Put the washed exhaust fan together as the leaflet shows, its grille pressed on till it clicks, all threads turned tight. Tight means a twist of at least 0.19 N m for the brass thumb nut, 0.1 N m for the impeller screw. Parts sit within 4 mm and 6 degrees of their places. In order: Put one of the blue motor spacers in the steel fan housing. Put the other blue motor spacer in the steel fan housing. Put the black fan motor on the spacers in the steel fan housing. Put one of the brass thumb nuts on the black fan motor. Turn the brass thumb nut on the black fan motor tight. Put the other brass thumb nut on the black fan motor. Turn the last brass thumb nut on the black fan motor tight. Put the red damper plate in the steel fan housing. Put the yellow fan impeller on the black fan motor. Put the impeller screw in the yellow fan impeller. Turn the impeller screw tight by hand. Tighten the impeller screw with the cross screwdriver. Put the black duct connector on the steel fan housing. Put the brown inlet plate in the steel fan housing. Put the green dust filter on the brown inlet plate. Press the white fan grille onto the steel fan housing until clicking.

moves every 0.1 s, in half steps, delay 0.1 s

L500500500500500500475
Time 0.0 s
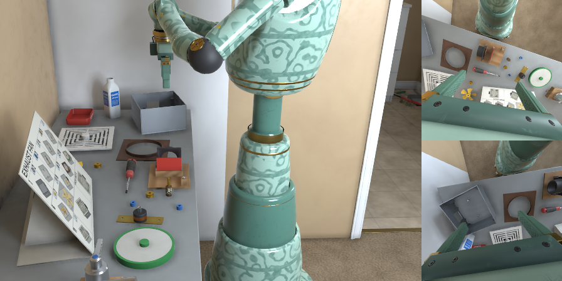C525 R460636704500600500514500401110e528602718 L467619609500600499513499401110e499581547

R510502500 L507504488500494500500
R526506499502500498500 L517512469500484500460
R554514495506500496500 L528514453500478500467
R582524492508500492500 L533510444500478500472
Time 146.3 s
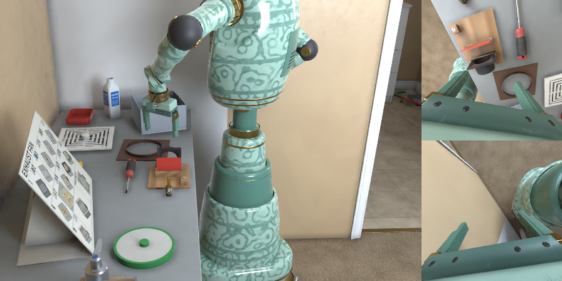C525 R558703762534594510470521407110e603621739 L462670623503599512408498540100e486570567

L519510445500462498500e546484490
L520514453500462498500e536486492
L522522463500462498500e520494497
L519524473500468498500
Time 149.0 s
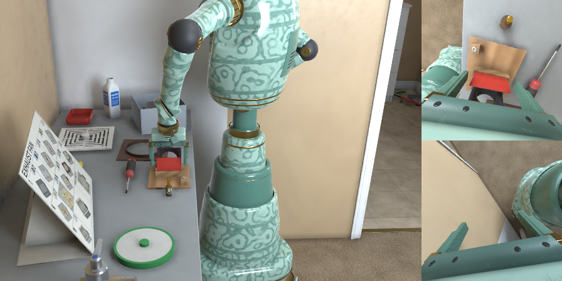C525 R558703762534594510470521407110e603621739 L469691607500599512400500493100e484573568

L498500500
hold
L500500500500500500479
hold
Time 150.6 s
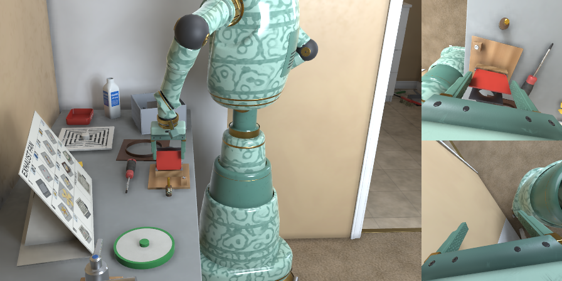C525 R558703762534594510470521407110e603621739 L469682607500599512400500493083e491568565

L460422542500506500500
L443434559500506500500
L435444569500506500500
L438452577500506500500
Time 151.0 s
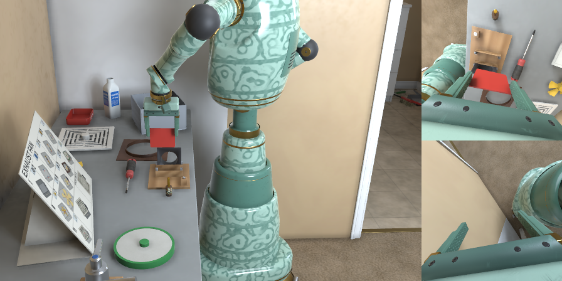C525 R558703762534594510470521407110e603621739 L461665614500599512400500496083e495563564

L442458585500506500500
L450466592502504500500
L455474600502504500500
L461480602
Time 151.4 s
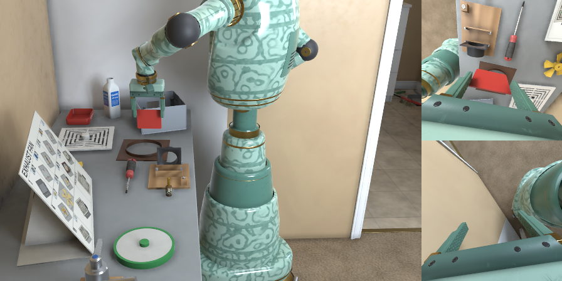C525 R558703762534594510470521407110e603621739 L448655635501599512400501500083e476573571

L467482604e407534560
L477486605500496500500
L489492609500492500500
L497498610502490500500
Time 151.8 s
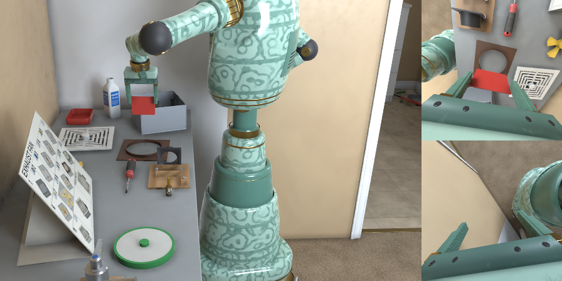C525 R558703762534594510470521407110e603621739 L441652655501599512400501500083e461578581

L499500612502490500500
L501500612502488500500
L503500612500488500500
L503502612500488500500
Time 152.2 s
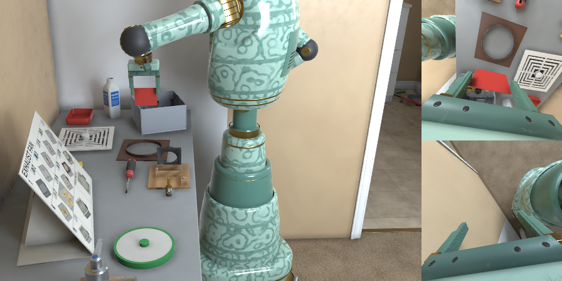C525 R558703762534594510470521407110e603621739 L441652682500599512400501491083e442586607

L501502612502488502500
L501500612502488502500
L501500610502488500500
L501500612502488500500
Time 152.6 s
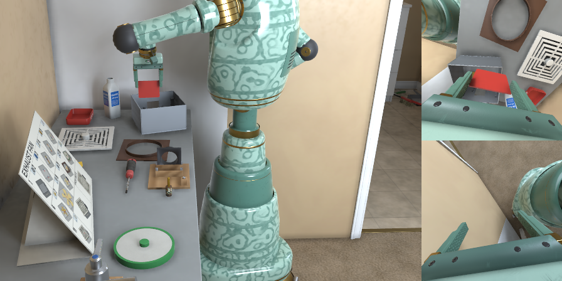C525 R558703762534594510470521407110e603621739 L441653706498599512402500482083e435588631

L501500612502488500500
L501500612502488500500
L499504610502488502500
L499518600502488502500
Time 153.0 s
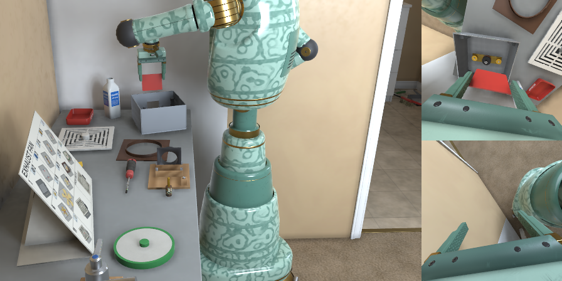C525 R558703762534594510470521407110e603621739 L442653727498599512403501474083e435589649

L498538584502488500500
L497560554502492500500
L495574526502496502500
L492578510
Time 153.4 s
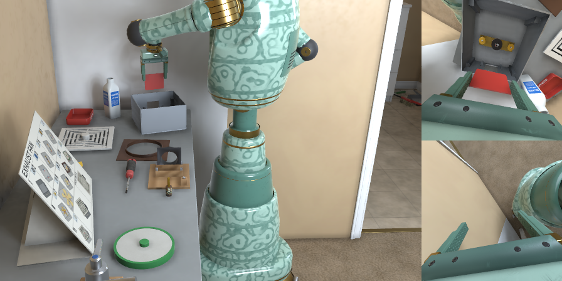C525 R558703762534594510470521407110e603621739 L442660746497599512406501466083e441593667

L492572506
L496554504
L498534502
L498514500
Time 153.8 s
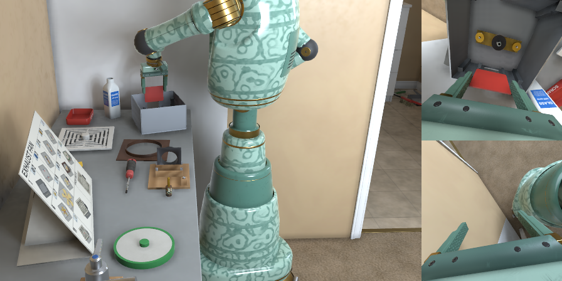C525 R558703762534594510470521407110e603621739 L441675748496599512406500466083e446602671

hold
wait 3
L500500498
hold
hold
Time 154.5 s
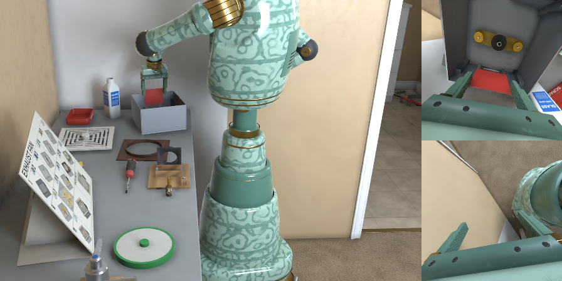C525 R558703762534594510470521407110e603621739 L441677748496599513406500466083e447603671

hold
L498500502
L498502504
L498504506
L498506508
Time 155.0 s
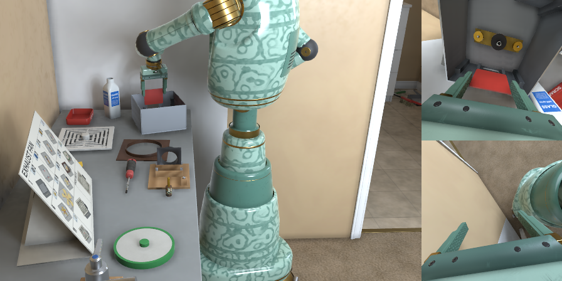C525 R558703762534594510470521407110e603621739 L440677749496599513406500466083e447603672

L496506510498500500500
L496506510
L496506508
L498506506
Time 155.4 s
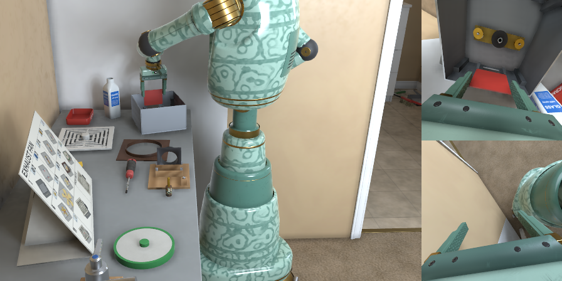C525 R558703762534594510470521407110e603621739 L440679750496599511406500466083e449603675

L498508506
L496510506500498500500
L498510504
L500510502
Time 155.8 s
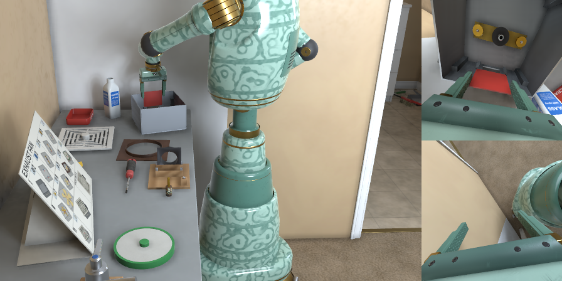C525 R558703762534594510470521407110e603621739 L439681752496599511406500465083e450604677

L500510500
L500510500
L500510500
L500510500
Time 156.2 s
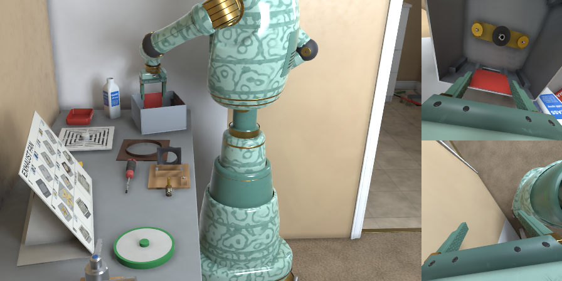C525 R558703762534594510470521407110e603621739 L439683752496599511406500465083e452605678

L500510498
L500512500
L500512500
L500510500
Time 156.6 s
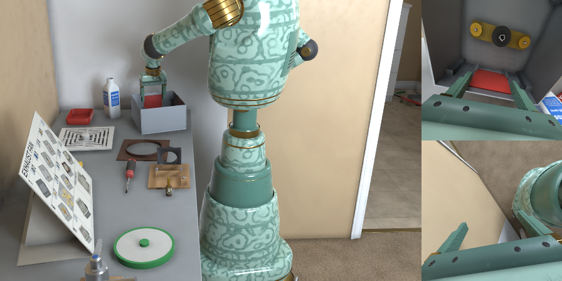C525 R558703762534594510470521407110e603621739 L439686752496599511406500465083e453606678

L500510500
L500510500
L500510500
L500512500
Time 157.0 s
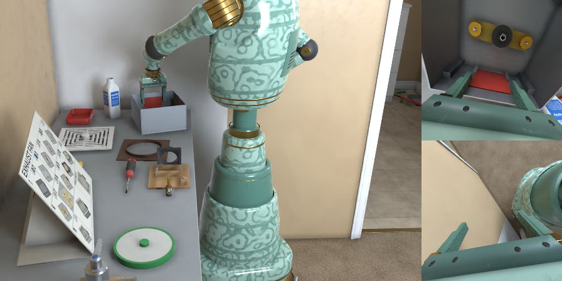C525 R558703762534594510470521407110e603621739 L439688752496599511406500465083e454607679

L500512500
L500510500
L500510500
L500510500
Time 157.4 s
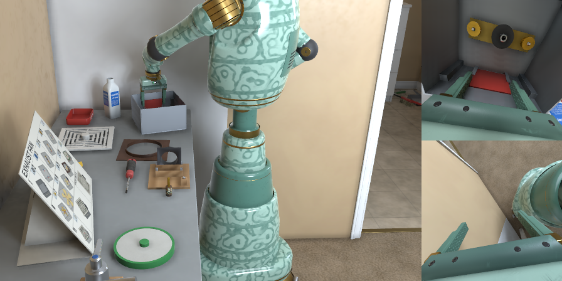C525 R558703762534594510470521407110e603621739 L439691752496599511406500465083e456609680

L500510500
L500510500
L500508500
L500500500500500500505
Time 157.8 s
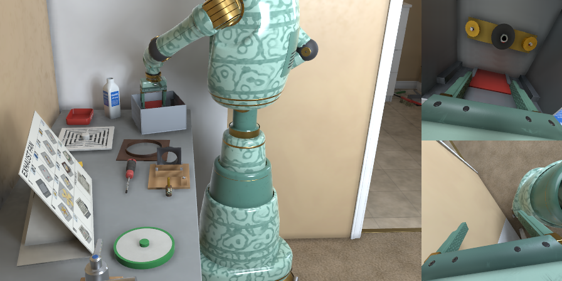C525 R558703762534594510470521407110e603621739 L439692752496599512406500466083e457609681

hold
hold
hold
hold
hold
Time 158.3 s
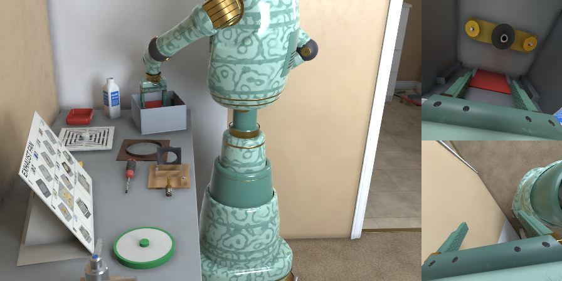C525 R558703762534594510470521407110e603621739 L439692752496599511406500466083e457609681

L500500500500500500513
hold
hold
hold
L502492498
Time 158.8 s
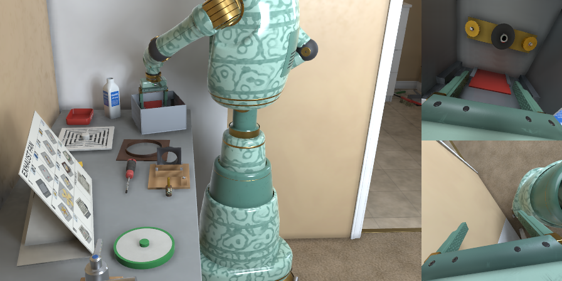C525 R558703762534594510470521407110e603621739 L439692752496599511406500466096e457609681

L505464488
L507432480
L503410484
L502402490498502498497
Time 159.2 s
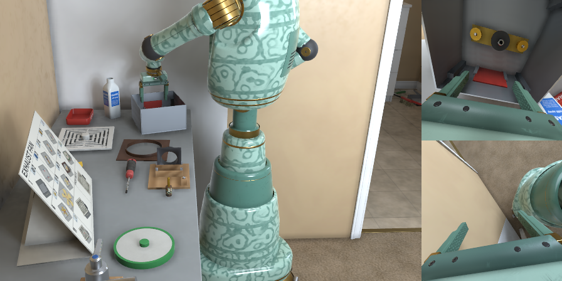C525 R558703762534594510470521407110e603621739 L440683749495599512406500465096e451607675

L501412480498506498500
L500434460498512500492
L499462428498522500500
L499486402496530500493
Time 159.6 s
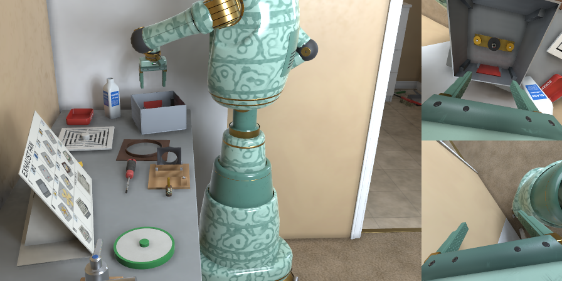C525 R558703762534594510470521407110e603621739 L440666741496599511403499474085e441598663

L499498392496534500500e473488401
L501500392496534500492
L501500392496534500500
L501500390496534500492
